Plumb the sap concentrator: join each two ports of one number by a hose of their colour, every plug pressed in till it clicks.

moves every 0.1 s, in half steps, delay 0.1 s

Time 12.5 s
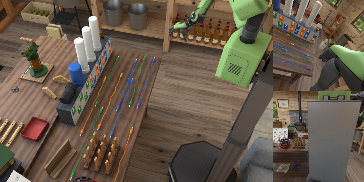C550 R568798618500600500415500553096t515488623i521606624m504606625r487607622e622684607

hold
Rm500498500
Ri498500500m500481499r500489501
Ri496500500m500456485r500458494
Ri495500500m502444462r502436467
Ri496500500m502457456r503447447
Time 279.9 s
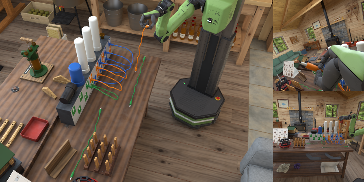C550 R512758589479550416403478511000t518538605i519553607m507545563r490543556e543812643

R498534516491506495500
R488568515505508487500
R478592519514512482500
R470608527519516478500
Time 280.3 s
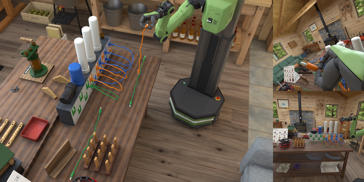C550 R511766593476546415403484519000t518538605i519553607m507545563r490543556e543820654

R467608536522518476500
R451598548524522482500
R436584559527526487500
R429574571523532485500
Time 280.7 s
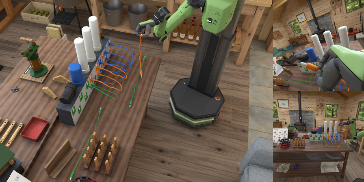C550 R504785600473560424404494529000t518538605i519553607m507545563r490543556e543825663

R433570579517536483500
R441570584510540485500
R450572590507544488500
R459574594504544491500
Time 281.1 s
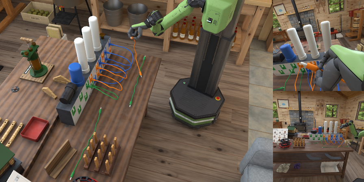C550 R490801616464572441414499551000t518538605i519553607m507545563r490543556e538824679

R465574596502544494500
R470576593503540497500
R474578593504538500500
R478580595507538498500
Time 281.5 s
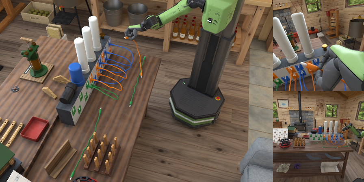C550 R482817636452575455433502574000t518538605i519553607m507545563r490543556e538823697

R478580595510538497500
R477580592510536495500
R475580591511538494500
R475578591509540493500
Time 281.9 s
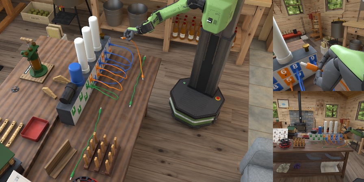C550 R476836658443578475457497590000t518538605i519553607m507545563r490543556e541820713

R473580590510544491500t502513493i503487492
R474582589506546490500t502515492i503486491
R474588582505548487500
R478594567500550483500
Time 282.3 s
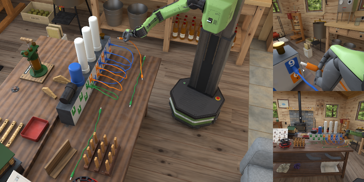C550 R471850675443582495483494598000t518538605i519553607m507545563r490543556e542821714

R482602547495550481500
R488606508487544478500
R492600471482536476500
R483572440476522484500
